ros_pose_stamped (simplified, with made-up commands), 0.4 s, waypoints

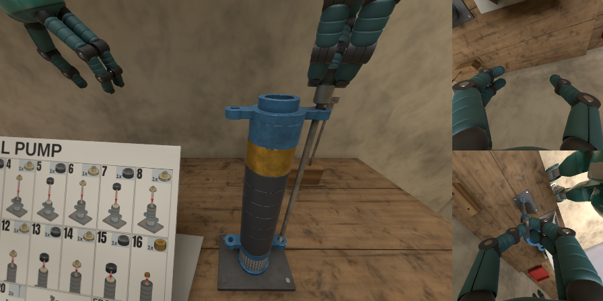R 363 -102 355, -6 7 -100, -89 45 9, 2, tips 0 -10 145, 12 9 147, -12 9 147. L 502 241 333, 35 -15 -93, 37 93 -1, 74, tips 0 46 145, 12 -45 146, -12 -45 147. Base. Head 0 29. Camera 199 0 353, 88 0 -48, 0 -100 0
right_pose: {position: {x: 0.3634, y: -0.1017, z: 0.3551}, orientation: {x: 0.524, y: -0.850, z: -0.046, w: 0.009}}
right_gripper: {position: 0.0016}
right_thumb: {thumb_x: 0.0000, thumb_y: -0.0097, thumb_z: 0.1449}
right_index: {index_x: 0.0115, index_y: 0.0092, index_z: 0.1466}
right_middle: {middle_x: -0.0115, middle_y: 0.0089, middle_z: 0.1471}
left_pose: {position: {x: 0.5022, y: 0.2414, z: 0.3327}, orientation: {x: 0.184, y: 0.964, z: -0.042, w: 0.189}}
left_gripper: {position: 0.0741}
left_thumb: {thumb_x: 0.0000, thumb_y: 0.0462, thumb_z: 0.1454}
left_index: {index_x: 0.0115, index_y: -0.0450, index_z: 0.1464}
left_middle: {middle_x: -0.0115, middle_y: -0.0450, middle_z: 0.1466}
base: {forward: 0.0000, left: 0.0000, turn_left: 0.000}
head: {pan: -0.001, tilt: 0.504}

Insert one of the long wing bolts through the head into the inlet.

right_pose: {position: {x: 0.3635, y: -0.1016, z: 0.3549}, orientation: {x: 0.524, y: -0.850, z: -0.046, w: 0.009}}
right_gripper: {position: 0.0235}
right_thumb: {thumb_x: 0.0000, thumb_y: -0.0242, thumb_z: 0.1449}
right_index: {index_x: 0.0115, index_y: 0.0228, index_z: 0.1467}
right_middle: {middle_x: -0.0115, middle_y: 0.0236, middle_z: 0.1461}
left_pose: {position: {x: 0.5024, y: 0.2414, z: 0.3332}, orientation: {x: 0.184, y: 0.964, z: -0.042, w: 0.189}}
left_gripper: {position: 0.0747}
left_thumb: {thumb_x: 0.0000, thumb_y: 0.0465, thumb_z: 0.1454}
left_index: {index_x: 0.0115, index_y: -0.0453, index_z: 0.1464}
left_middle: {middle_x: -0.0115, middle_y: -0.0451, middle_z: 0.1465}
base: {forward: 0.0000, left: 0.0001, turn_left: 0.000}
